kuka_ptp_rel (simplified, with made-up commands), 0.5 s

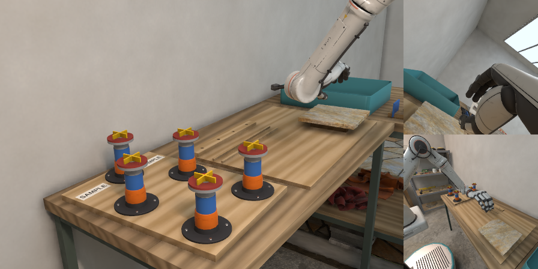R joints 10 37 108 122 -103 -2, 553 -369 1008, -9 -76 -64, -7 -64 76, 45, tips 21 33 177, 30 99 178, 6 100 178, -18 101 173, -39 103 155. Torso joints 541. Base. Camera 241 1080 1355, 47 -81 -34, -87 -49 -4

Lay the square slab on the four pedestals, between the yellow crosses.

PTP_REL {A1 -0.99, A2 7.84, A3 -2.16, A4 1.18, A5 -4.78, A6 7.97}
GRIP(44.6)
